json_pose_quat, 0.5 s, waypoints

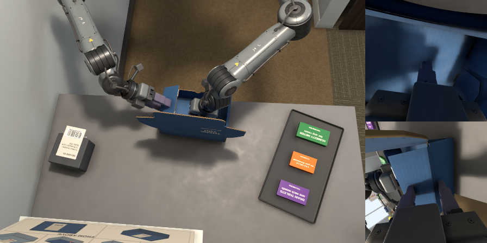R 604 -84 895, -1 73 -68, -1 -68 -73, 50. L 608 29 815, 1 -38 -93, 2 -93 38, 0. Base. Camera 1014 113 1903, -33 -11 -94, -16 99 -6
{"right": {"position": [0.604, -0.084, 0.895], "rotation": [0.399, -0.917, 0.002, 0.005], "gripper": 0.050}, "left": {"position": [0.608, 0.029, 0.815], "rotation": [0.192, 0.981, 0.009, 0.002], "gripper": 0.000}, "base": [0.000, 0.000, 0.000]}

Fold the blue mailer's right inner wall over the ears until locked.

{"right": {"position": [0.604, -0.071, 0.877], "rotation": [0.049, -0.999, 0.000, 0.005]}, "left": {"position": [0.606, 0.029, 0.804], "rotation": [0.189, 0.982, 0.010, 0.002]}}
